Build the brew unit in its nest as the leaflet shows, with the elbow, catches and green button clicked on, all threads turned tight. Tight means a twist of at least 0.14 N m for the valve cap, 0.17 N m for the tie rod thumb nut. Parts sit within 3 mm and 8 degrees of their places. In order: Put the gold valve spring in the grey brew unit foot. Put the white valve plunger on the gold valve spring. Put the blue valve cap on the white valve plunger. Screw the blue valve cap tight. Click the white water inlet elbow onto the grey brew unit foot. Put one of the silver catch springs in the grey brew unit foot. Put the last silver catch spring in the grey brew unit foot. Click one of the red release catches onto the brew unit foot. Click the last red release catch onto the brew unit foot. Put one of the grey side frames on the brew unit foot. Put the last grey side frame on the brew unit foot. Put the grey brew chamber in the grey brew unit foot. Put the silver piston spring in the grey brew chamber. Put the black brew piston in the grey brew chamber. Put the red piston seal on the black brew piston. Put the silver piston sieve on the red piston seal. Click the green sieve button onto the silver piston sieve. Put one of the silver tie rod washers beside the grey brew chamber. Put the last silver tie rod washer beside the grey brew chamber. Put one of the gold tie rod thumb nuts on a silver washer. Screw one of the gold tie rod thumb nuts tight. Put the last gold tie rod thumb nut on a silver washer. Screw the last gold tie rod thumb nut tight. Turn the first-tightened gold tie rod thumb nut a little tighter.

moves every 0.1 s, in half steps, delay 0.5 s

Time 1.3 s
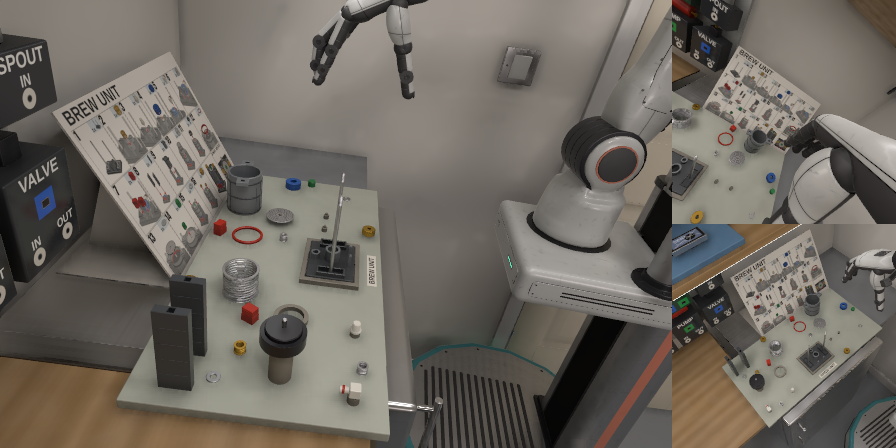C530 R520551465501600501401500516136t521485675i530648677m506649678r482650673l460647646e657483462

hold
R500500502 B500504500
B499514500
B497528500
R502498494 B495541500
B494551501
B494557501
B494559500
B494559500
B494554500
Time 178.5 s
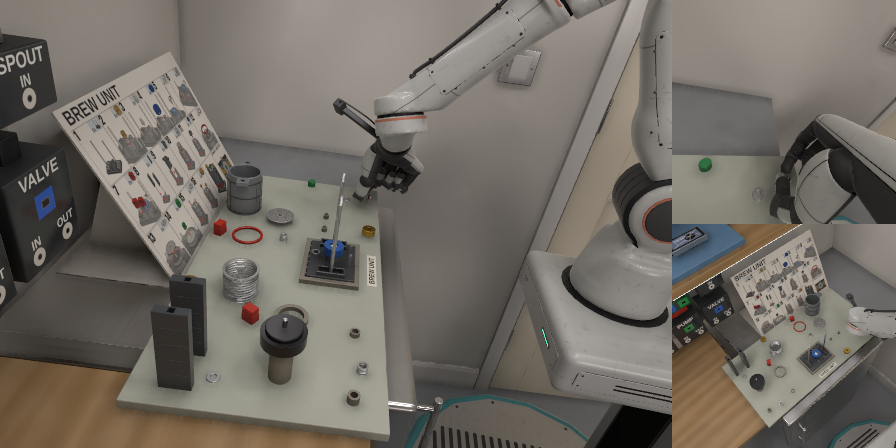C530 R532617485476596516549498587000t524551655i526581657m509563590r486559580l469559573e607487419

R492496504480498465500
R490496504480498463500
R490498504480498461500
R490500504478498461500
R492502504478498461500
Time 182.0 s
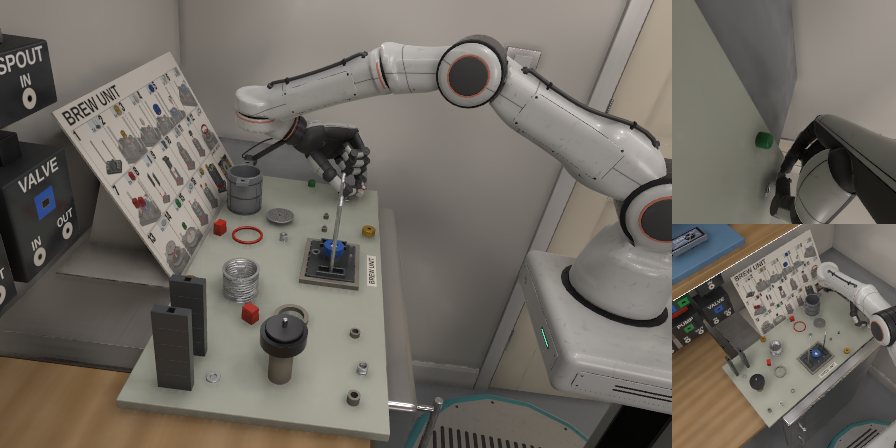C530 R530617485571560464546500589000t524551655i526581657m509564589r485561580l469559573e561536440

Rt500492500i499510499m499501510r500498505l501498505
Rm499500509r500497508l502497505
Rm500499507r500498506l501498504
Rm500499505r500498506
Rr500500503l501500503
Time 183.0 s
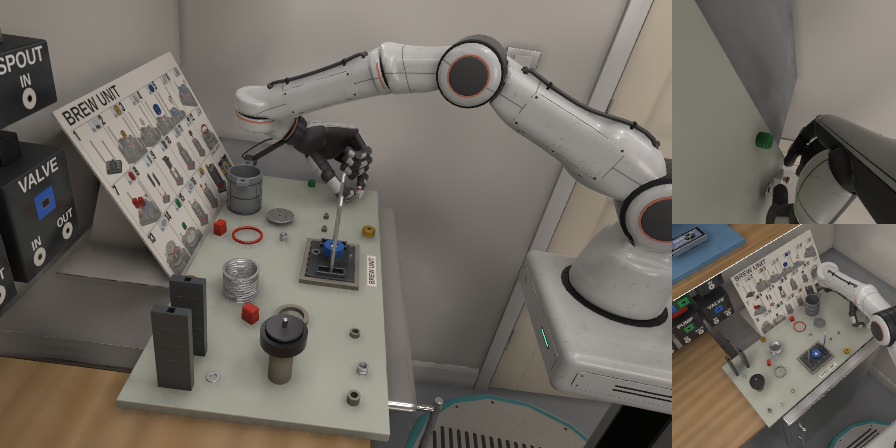C530 R530617485571560464546500589018t524539655i525594656m509562605r486557593l470555583e561536440

R498496500
R496490502
R492482504
R490476504
R490472506
R494474504
R498476502
R500482500
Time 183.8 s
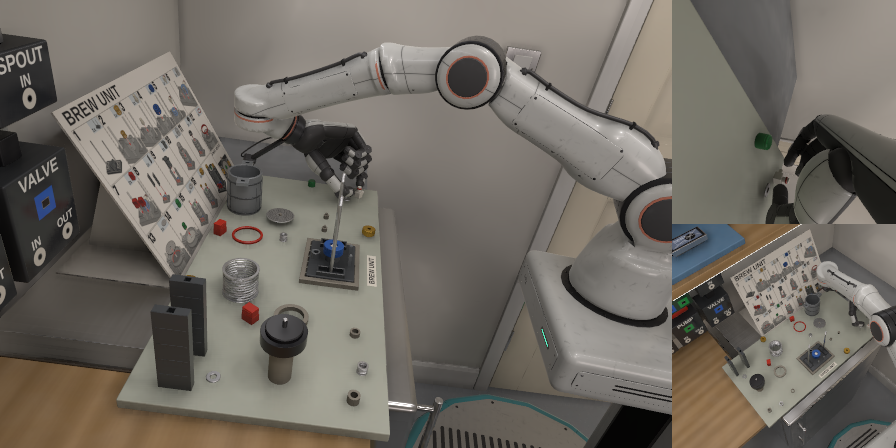C530 R528615486571560464546500589018t524539655i525594656m509562605r486557594l469555584e561537440

hold
hold
hold
hold
hold
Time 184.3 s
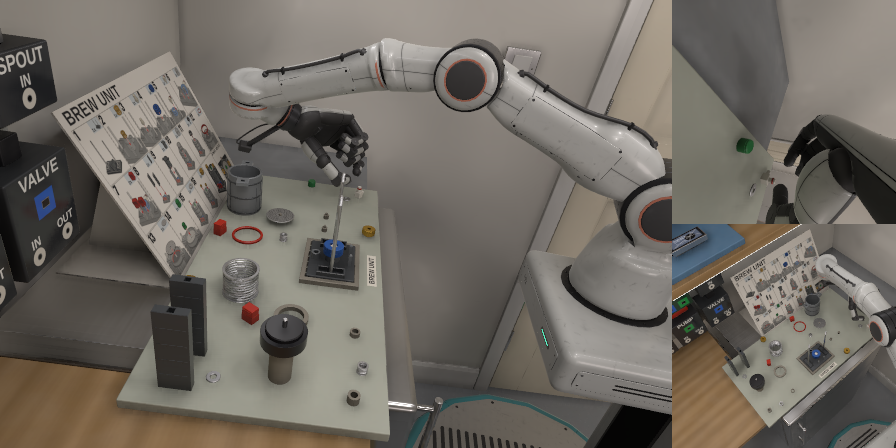C530 R526609487571561464546500589018t524539655i525594656m509562605r486557594l469555584e560537441

hold
hold
R504498498
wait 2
R502498500
hold
R504494500500498500500t500503500i500498500
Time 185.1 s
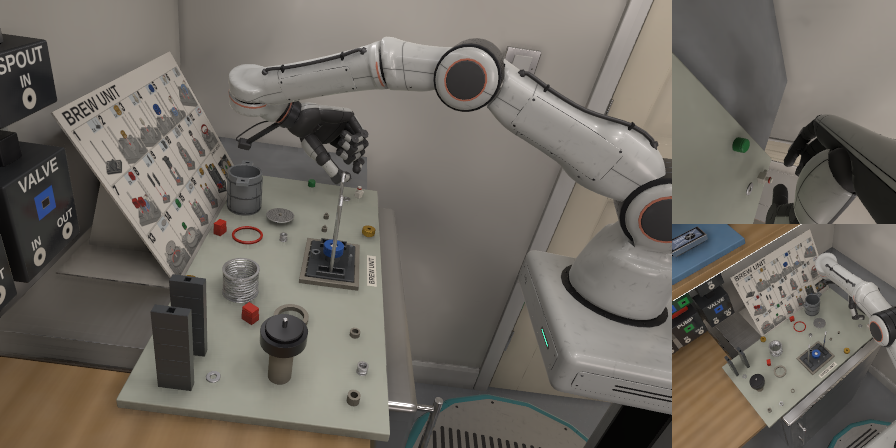C530 R526608487571560464546500589018t524539655i525594656m509562605r486557594l469555584e560537441

R502480498500490500500t500501500i500499500
R500462494500478500500t500503499i500497499m500500498r500500498l501500498
R500452492502464502500t500502500i500497500m500500501r500500501l501500500
R500450490502454502500t500500499i500498499m500500499r500500499
R499450488500448504500t500500501i500499501m500500501r500500501
R501446488500442504500t500499500i500499500
R503442488502436504500t500502499i500497499m500500498r500500498l500500499
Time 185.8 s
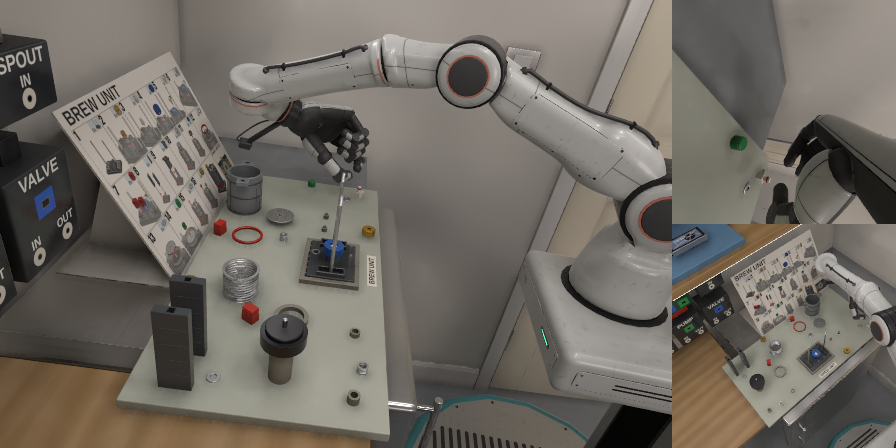C530 R526605487573560468541500591015t524541655i525593656m509562605r486557594l469555584e562532438

R503440488500432504500t500501500i500499500m500500501r500501500l500500501
R505442488500434504500t500503499i500498499m500500499r500500499l500500499
R508444490500436506500t500500501i500500501m500500502r500500501l500500501
R512448491498436506500t500502499i500498499m500500499r500500499l501500499
R518456495498436504500t500499501i500500501m500500501r500500501l501500501
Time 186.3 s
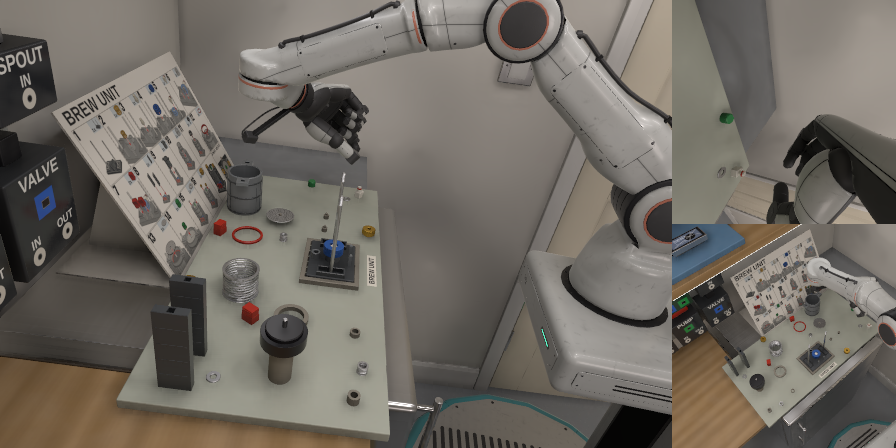C530 R526592487579561505494500600013t524542655i525591656m509562605r486557594l470555584e576507424

R522470499498440502500
R526524503498452502500l500500501
R524582507498468502500
R516614507498484502500
R506616504
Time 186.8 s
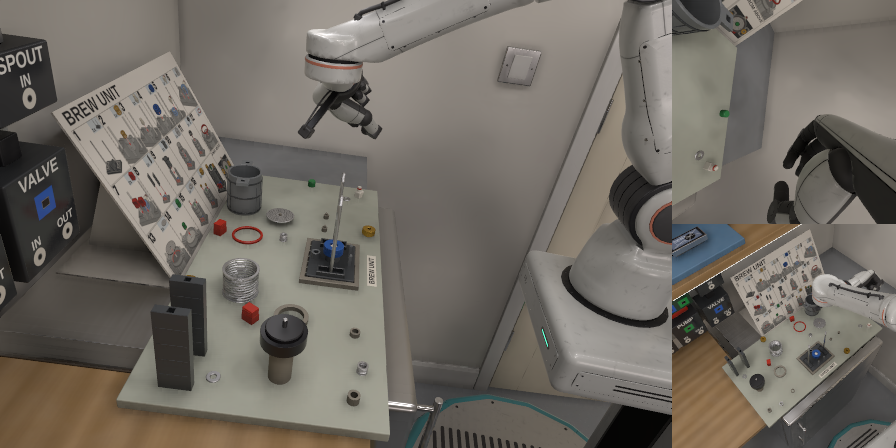C530 R527577486560562550436500577010t524544654i525589656m509561604r486557593l470555584e608486414

R502600502
R502576502
R502556500
R502538500
R502516500
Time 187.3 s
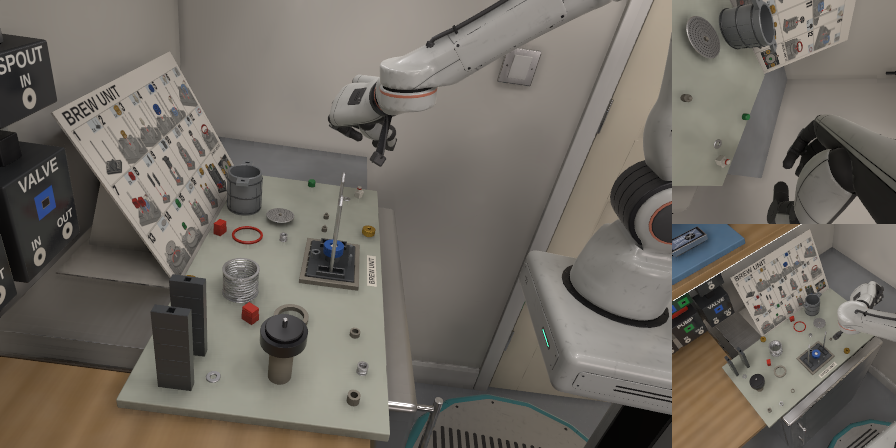C530 R530593488540563566415500552011t524543655i525590657m509561605r486557594l470555585e612485415

hold
R502498500
hold
hold
hold
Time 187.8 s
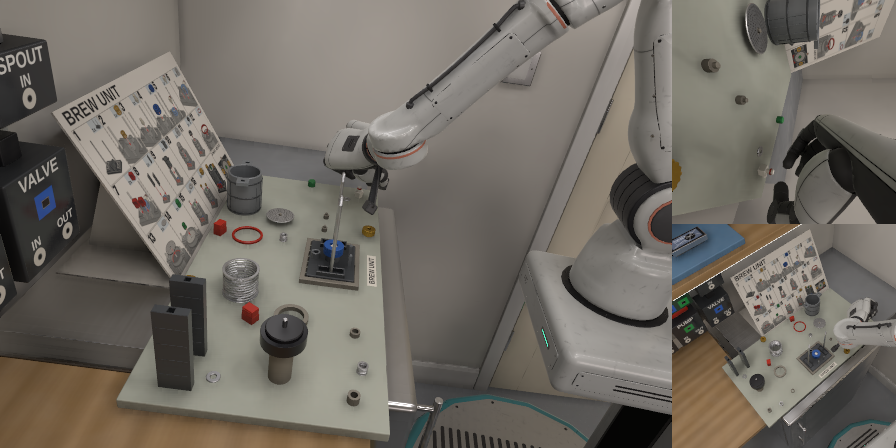C530 R530610488540563566415499552011t524543655i525590657m509561605r486557594l470555585e602488417

hold
R500498502
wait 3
R502516500500504500500
R500532502500506500500
R500536502500504500500
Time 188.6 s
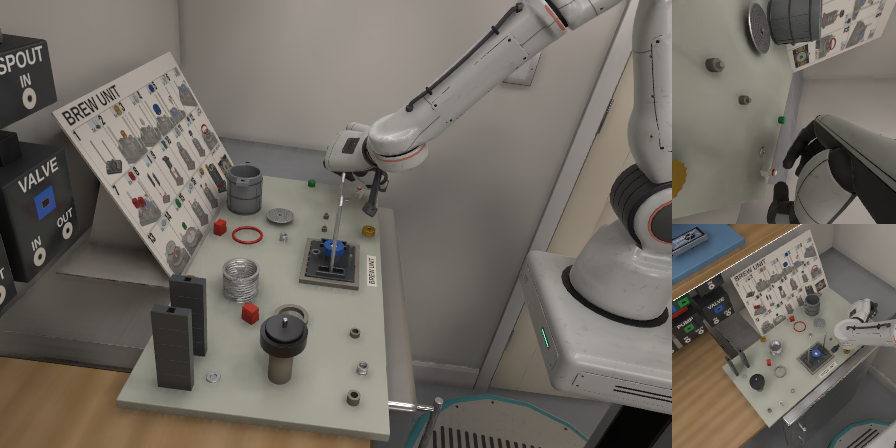C530 R530610488540564566415499552011t524543655i525590657m509561605r486557594l470555585e602488417

R500528500500504500500
R502516500
hold
hold
R502502500t501506500i501495500
hold
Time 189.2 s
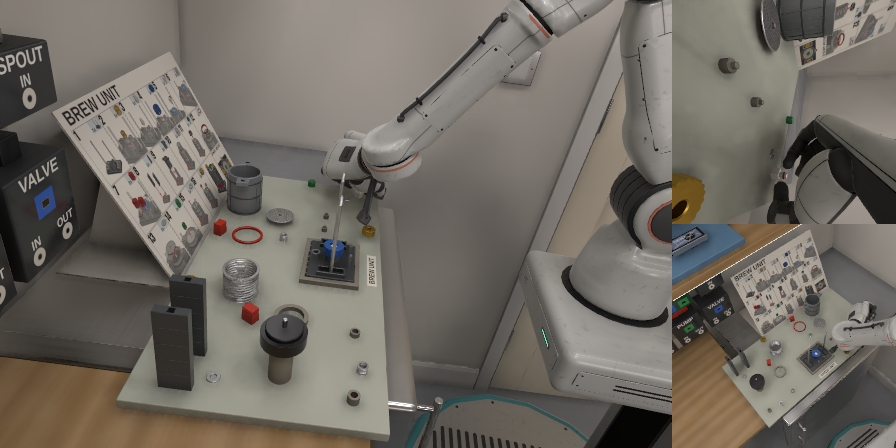C530 R530616488542564565416500555011t524543655i525590657m509561605r486557594l470555585e596492418

Ri501494500
Ri500494499
Rt500502500i501493499
Ri501494499
Rt500503500i501494499
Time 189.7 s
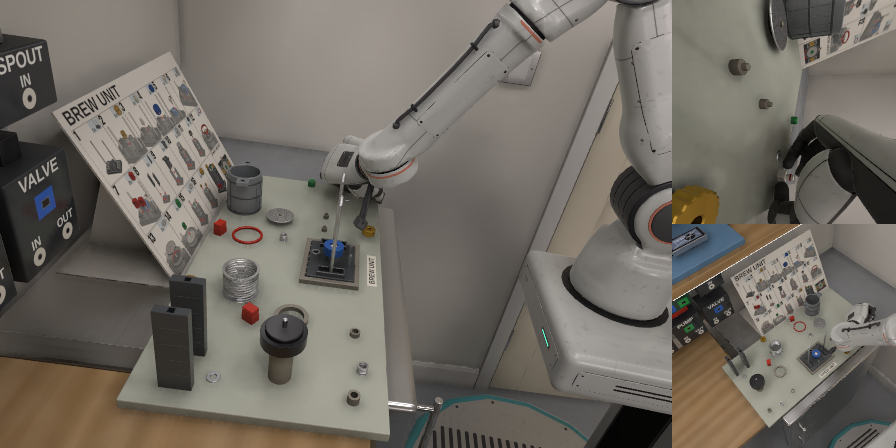C530 R529617488542564564417499556007t524547655i525589658m509561605r486557594l470555585e595492418

Rt500503500i501493499
Rt500504500
Rt501501499i501497498r500500499l500500499
Rt501504497i501494496m500501497r500500496l501501497
Rt501507495i502490494m500499495l501501496
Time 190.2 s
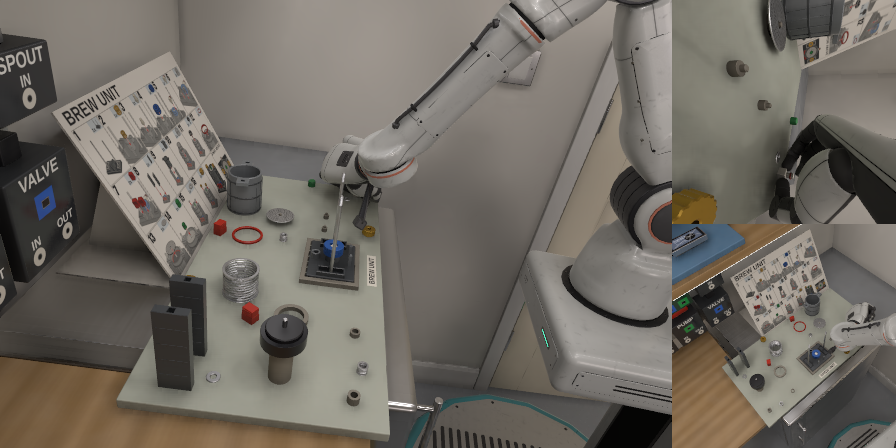C530 R529617488542564564417499556002t524550655i525584658m509561605r486557594l470555585e595492418

Rm500500495r500500496l501501496
Rt501507497m500500495r500500496l501501496
Rm500500495r500500496
Rm500500496r500501496l501501497
Rm500500496r500501496l500501497
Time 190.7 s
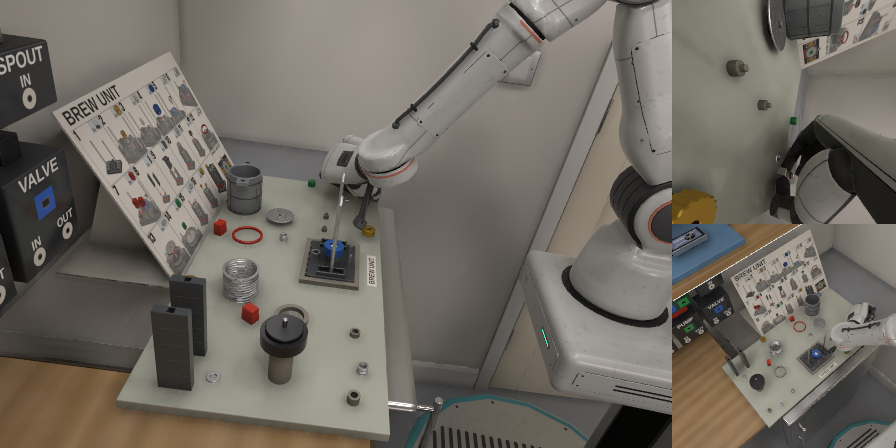C530 R529618488542564564417499556000t525552654i525583657m509562602r486557591l470556582e595492418

Rm500500496r500501496l500501497
Rm500500496r499501496l500501497
Rm500501496r499501497l500501497
hold
R506490500498500500500m500502498r500502498l500501498
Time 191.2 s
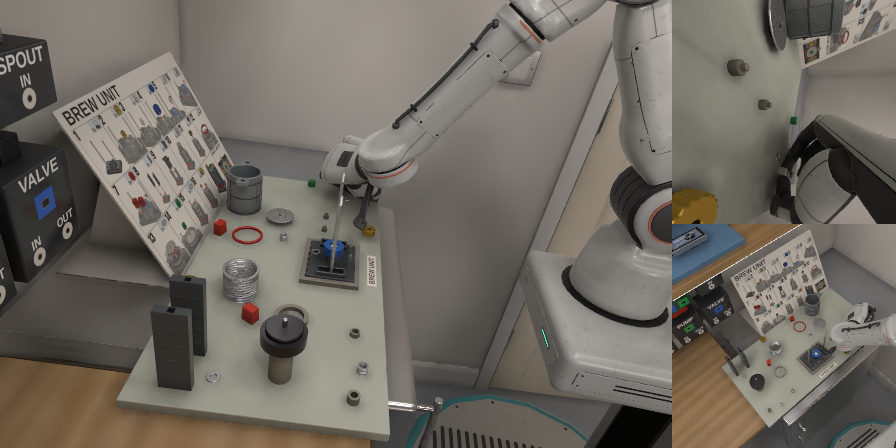C530 R529618488542564564417499556000t524552653i526582656m509562595r486558585l470558577e595492418

R504470500492500502500
R502452504478504507500
R502446508463510512500t501506498i501492497r499501499
R498452506455508514500t501507497i501491496
R492460502457504514500
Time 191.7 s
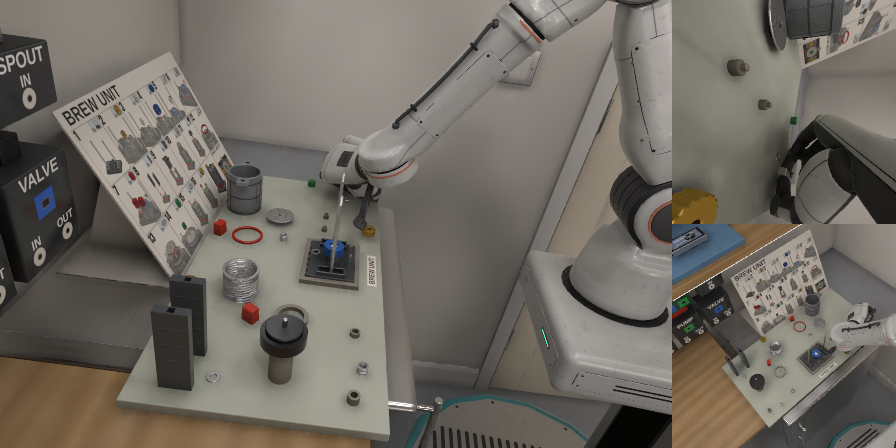C530 R530617488543564564417499556000t524552654i526582656m509563590r486559580l469559573e596492418

R488466499461500512500
R480470493462494510500
R473474489464490508500
R471478485466486506500
R469480481466480504500
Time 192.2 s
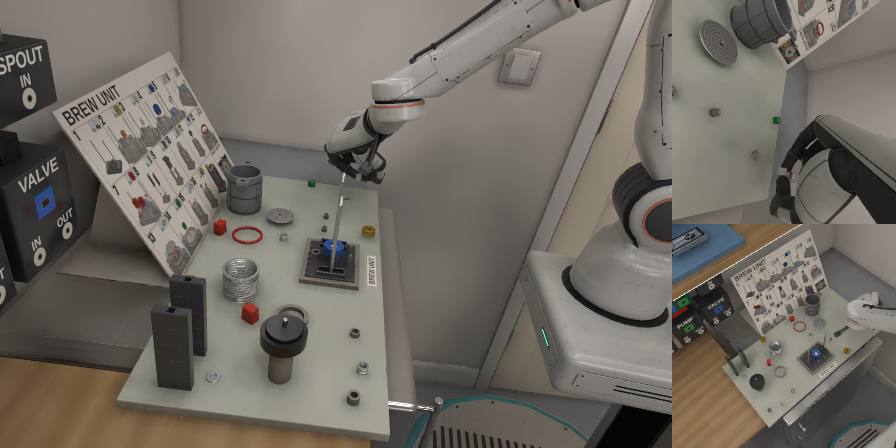C530 R529607488539584539419510558000t524552654i526582657m509564589r485561579l469560572e612485419

R467480478466476504500
R465482472466472502500
R464486466466466502500
R468490460468460504500
R472492453470454505500
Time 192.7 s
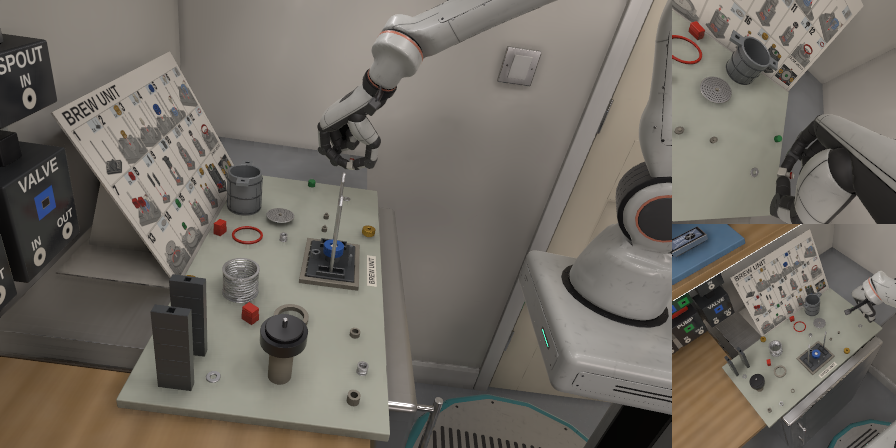C530 R522601483531594513413523543000t524552654i526581656m509564589r485561579l469560572e614485422

R476494451472454505500
R478498451472454503500
R481500449472454501500
R487500449474454501500
R491500448474454501500
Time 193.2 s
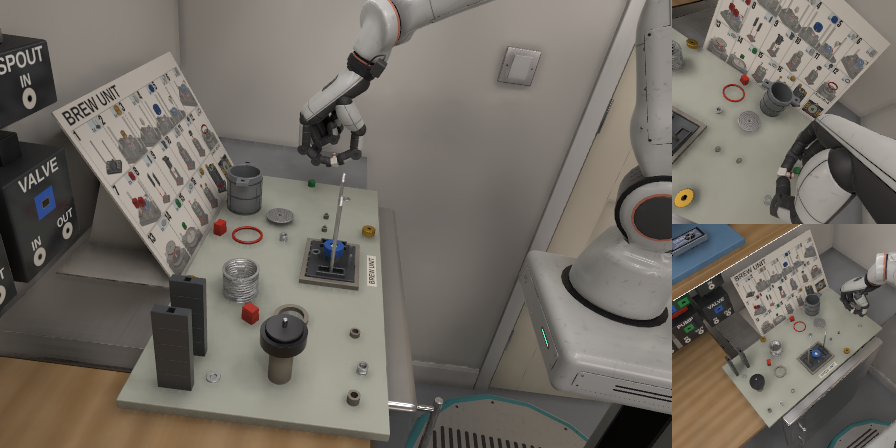C530 R512597472528596496404528503000t524552654i526581656m509564589r485561579l469560572e608488428

R491502448474456497500
R493504446474456495500
R493504446476456493500
R495504446476456491500
R495506442475456489500
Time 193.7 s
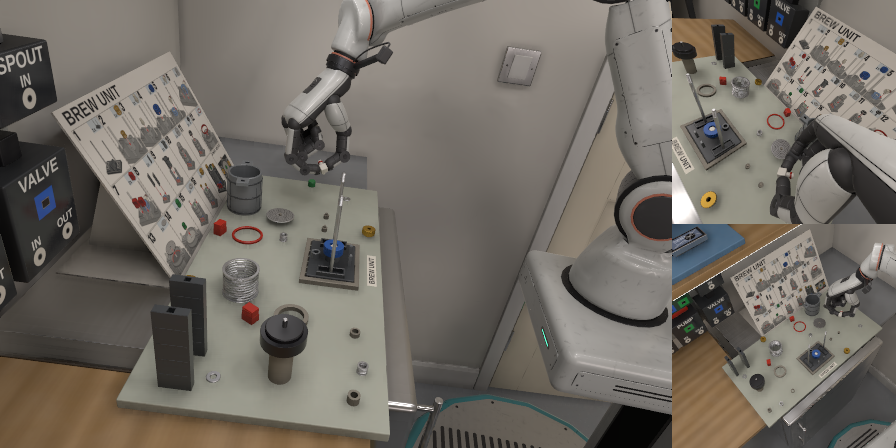C530 R507596459529595487413521456000t524552654i526581656m509564589r485561579l469560572e597494435

R499512436477456487500
R503518430481456485500
R506524424483456483500
R508528420483456481500
R510534421485458481500
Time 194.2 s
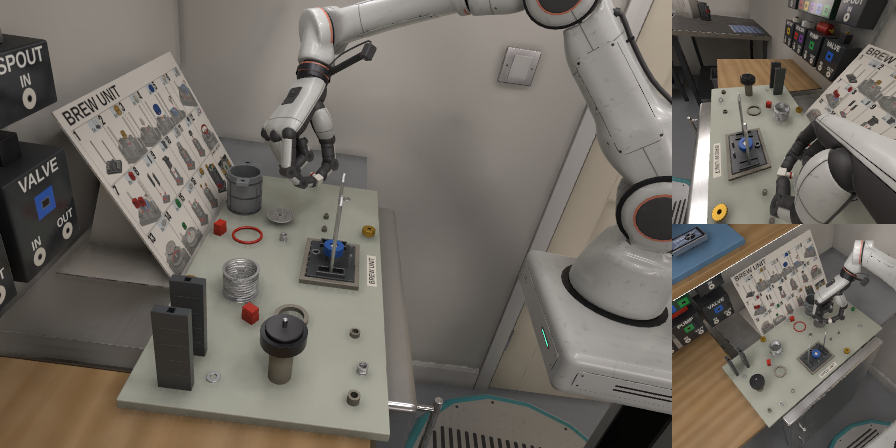C530 R504597445540590482440511421000t524552654i526581656m509564589r485561579l469560572e582507439

R510540423489462483500
R509538443493472486500
R509536470496484490500
R506524490
R504510498
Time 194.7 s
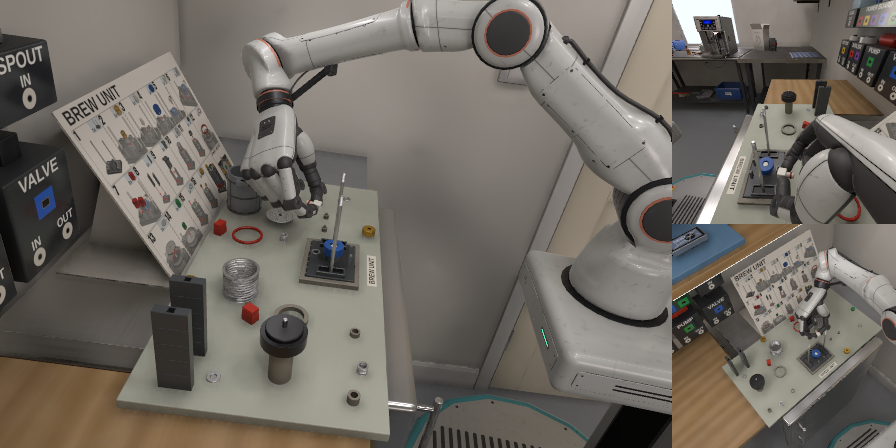C530 R506603425558581489478502403000t524552654i526581656m509564589r485561579l469560572e566523434

Rt501506498i501493497
Rt501504499i501495498
Rt501502499i501497498
Rr500501500l500499501
Rm500500501r500500501
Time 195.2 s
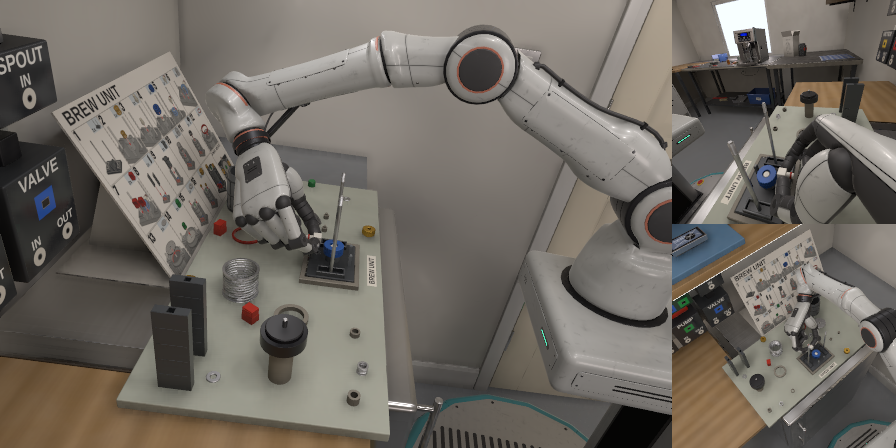C530 R507610417564576494492500400000t524552654i526581656m509564589r485561579l469560572e560531429

Ri500497499
hold
hold
R502498500498500504500
hold
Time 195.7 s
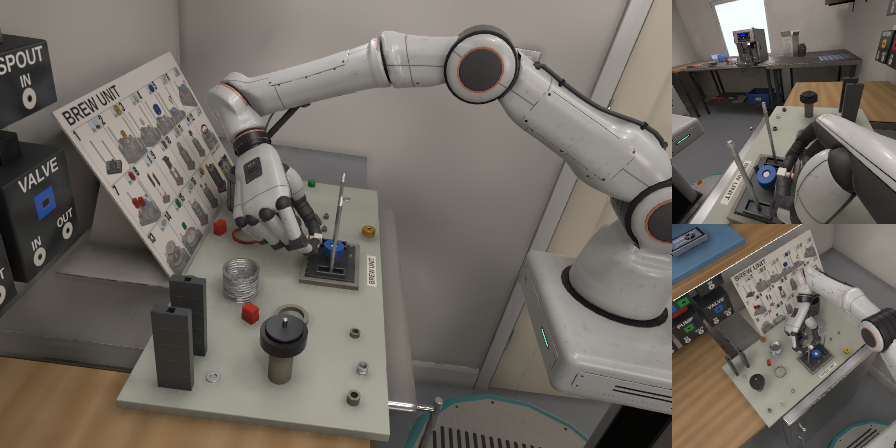C530 R507610417564576494491500400001t525551654i526582656m509564589r485561580l468559572e560531429

R502500500498498504500
R502504500
R502506500500500500500
R502508500
R502510500
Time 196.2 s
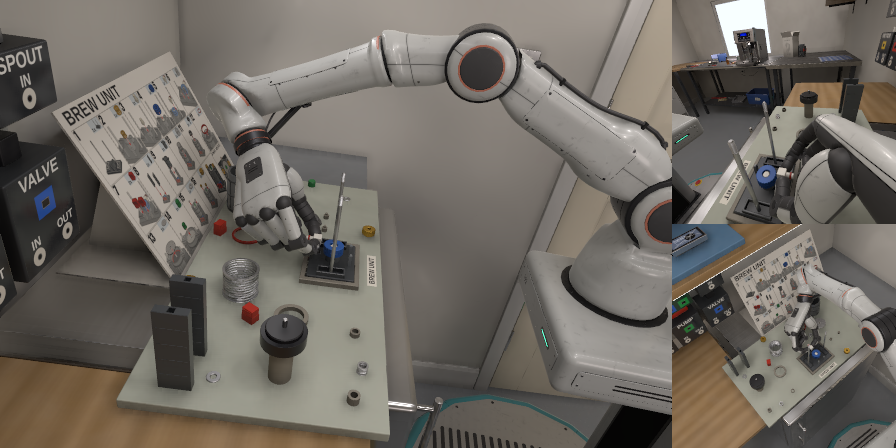C530 R507610417563577494491499400001t525551654i526582657m509564590r486560580l468559573e560530430

R502508500
R504504500
hold
hold
hold
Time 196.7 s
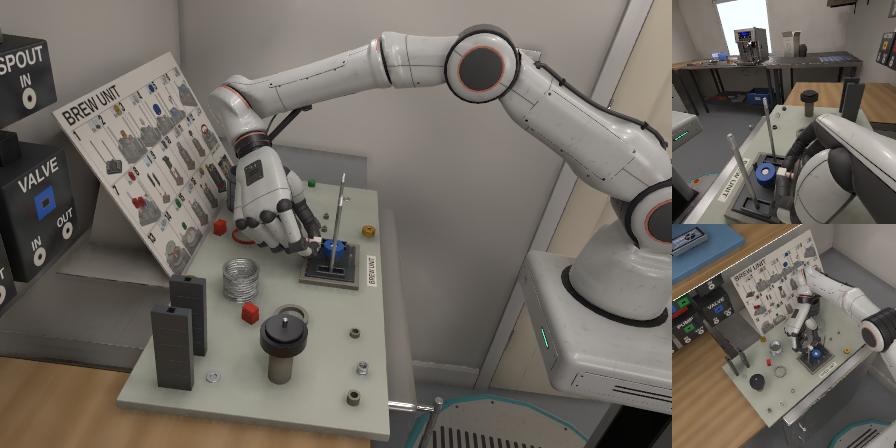C530 R507613417563578494492499400001t525551654i526582657m509564590r486560580l468559573e560531430

R502504500
R502510500
hold
R502502500
Rt500505498i501496498l501500500
Rt500504499i501496499
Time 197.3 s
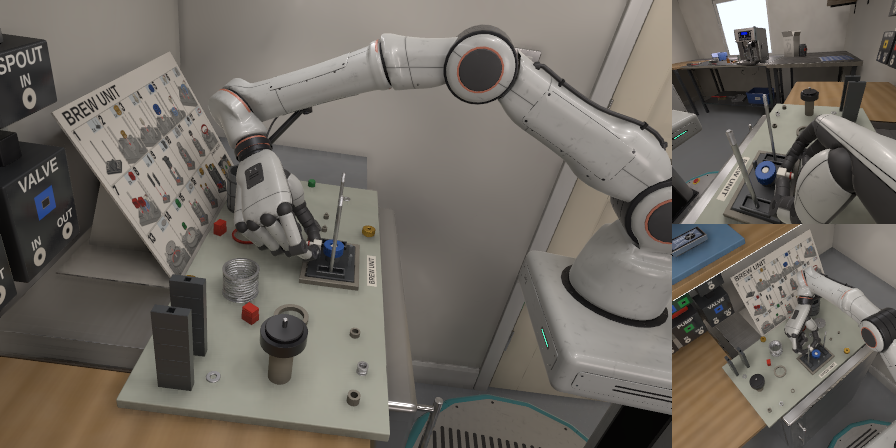C530 R507614417562578494492498400001t525551654i526582657m509564590r486560580l468559573e560531430

Rt500503499i500497499
Rt500501500i500499500
Rt500499500i500501500l499500500
Ri500502500
Rt500498500i499502500
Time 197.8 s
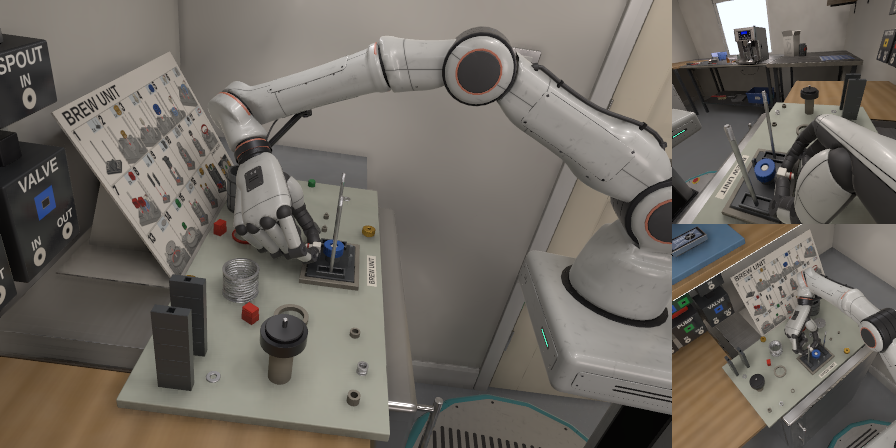C530 R507615417562578494492498400001t525551654i526582656m509564590r486560580l468559573e559532430

Rt500497500i499503500l501500500
Rt500496500i499504500
Rt500498500m500499504r500499502l502498503
Rt500499500i500502500m500498509l501499503
Ri500501500m500498511r500497509l501498508
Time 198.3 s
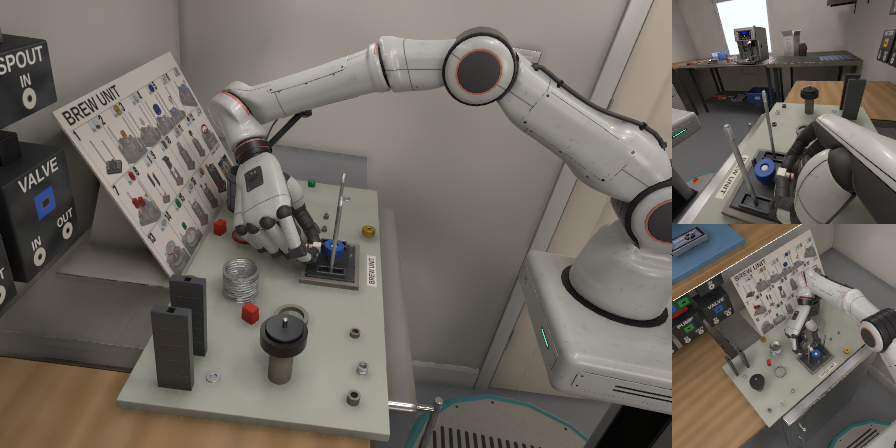C530 R507615417562578494492498400003t525549654i526583657m509564590r486560580l467559573e559532430

Rm500500509r500499506
Rm499500506r500499504
Rr500500503l501500502
R502494500500500502500m500500502l501500502
R502488500500500504500m500500502r500500503l501500502
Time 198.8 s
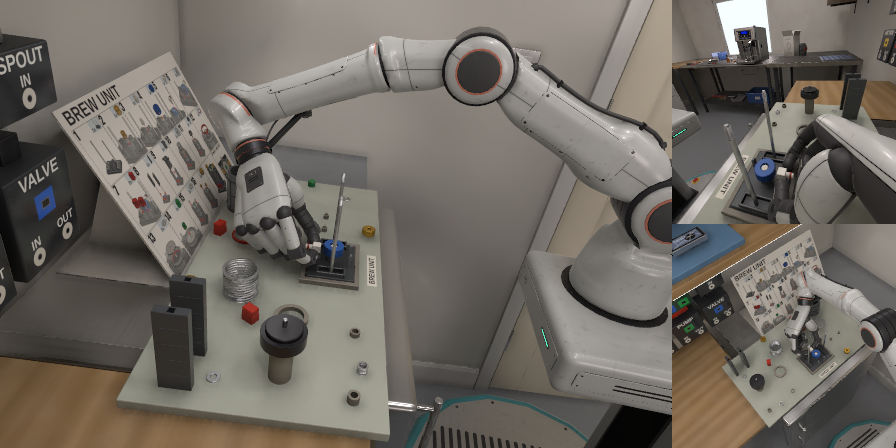C530 R507615417563578494492498400008t525546654i525587657m509562596r486559583l469557575e559532430

R502482500500500510500r500500503l501500502
R502478500501500516500
R504478502501500522500r500499502l501499501
R506480502501500528500
R506482500500498532500
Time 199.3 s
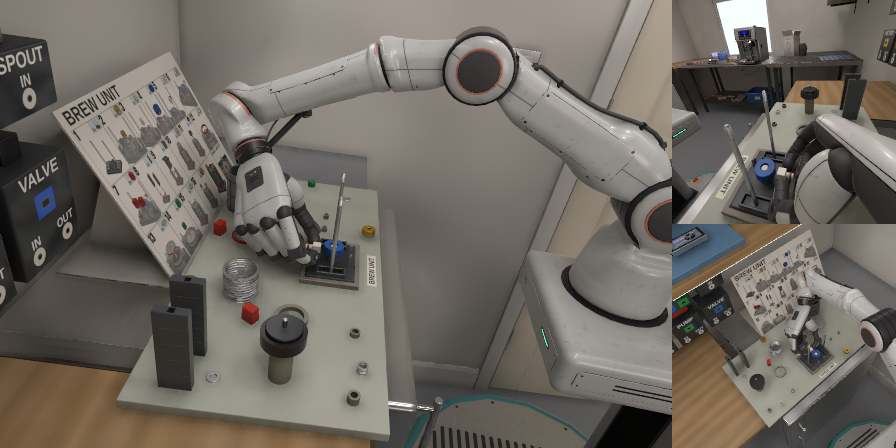C530 R507614417562578494492499400008t525546654i525588657m509561604r486558591l469556582e560531430

R506484500500498534500
R506490502502500534500
R506492502502500534500
R506494500500498532500
R506496500499498530500
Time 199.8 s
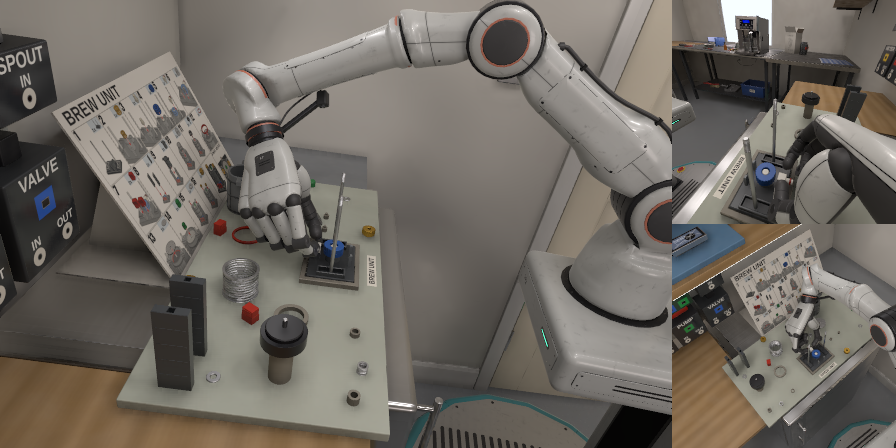C530 R507610417546589495493498400008t525546654i525588657m509561605r486557594l470555584e569516428

R506498502501498526500
R506496502501498520500
R504496500499500512500
R502498500
hold
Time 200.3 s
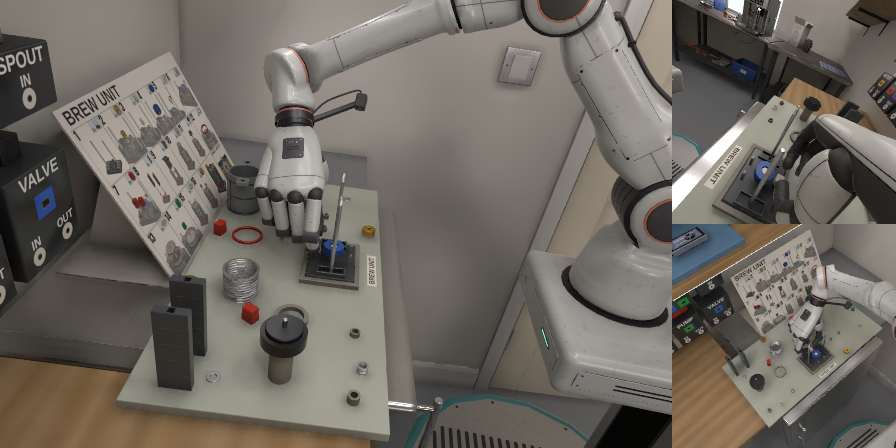C530 R506609417517599496495497400008t525546654i525588657m509561605r486557594l470555584e583502426

hold
hold
Rt500504501i501495500
R502500500
R502502500t500504500i501495499
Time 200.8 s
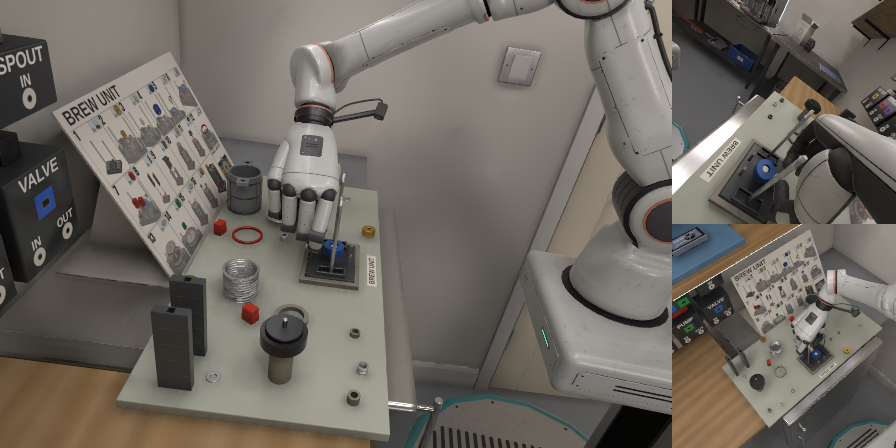C530 R506609417504600496496496400008t525546654i525588657m509561605r486557594l470555584e587498425

R502504500t500503500i500495500
R502506500t500503500i500495500
R502506500t500503500i500495500
R502506500t500504500i501495500
R502506500i500499500
R502506500t500503500
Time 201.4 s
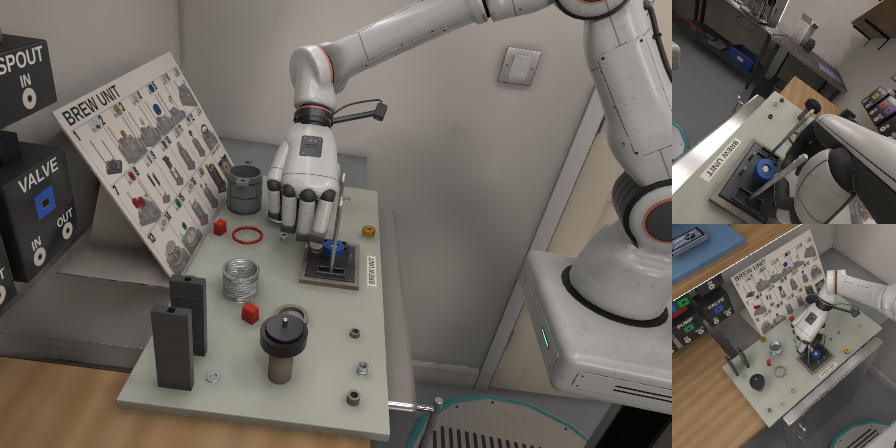C530 R506609417504600496496496400001t525550655i526583657m509561605r486557594l470555584e587498425

R502508502t500502501
Rt500502501
hold
Rt500502501
hold
